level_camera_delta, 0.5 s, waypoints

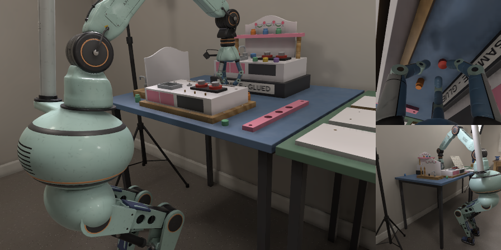R 155 238 1210, -1 100 -1, 72 2 69, 38, tips 0 -27 146, 24 14 146, -23 14 146. Base. Camera 1060, -2 32 95, 100 7 0

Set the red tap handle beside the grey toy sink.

R514521505501501499499t500500500i500500500m500500500
